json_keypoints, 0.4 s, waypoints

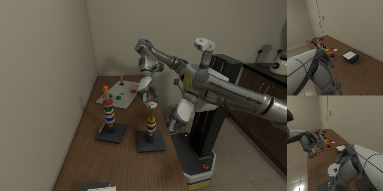R 494 252 283, -34 37 -87, 74 67 0, 29, tips 15 20 122, 17 81 124, 7 48 68, -11 46 60. L 477 399 262, 45 -21 -87, -43 -90 0, 33, tips 14 -17 124, 16 -84 125, 7 -47 80, -11 -44 71. Base. Camera 690 834 710, -21 -83 -52, -97 23 2
{"right": {"points": [534.3, 207.5, 386.7, 475.9, 235.6, 282.8, 512.2, 268.3, 282.7], "thumb": [14.6, 19.7, 122.4], "index": [16.8, 81.3, 123.6], "middle": [6.9, 48.3, 68.3], "ring": [-10.9, 46.3, 60.4]}, "left": {"points": [423.3, 424.9, 366.1, 465.8, 375.5, 261.9, 488.5, 423.1, 262.0], "thumb": [13.9, -16.5, 123.9], "index": [15.9, -84.3, 125.0], "middle": [6.7, -46.7, 79.8], "ring": [-10.7, -43.6, 71.0]}, "base": [0.0, 0.0, 0.000]}

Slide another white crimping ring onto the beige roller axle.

{"right": {"points": [534.8, 207.0, 357.4, 482.1, 240.4, 253.5, 506.9, 262.7, 253.5], "thumb": [16.6, 33.7, 119.4], "index": [18.9, 66.4, 118.7], "middle": [6.9, 48.3, 68.2], "ring": [-10.9, 46.5, 61.0]}, "left": {"points": [423.2, 425.1, 366.1, 465.7, 375.6, 261.9, 488.5, 423.4, 262.0], "thumb": [14.1, -16.4, 123.9], "index": [15.7, -84.3, 124.9], "middle": [6.8, -47.6, 79.0], "ring": [-10.7, -43.5, 70.4]}, "base": [0.1, 0.0, 0.000]}
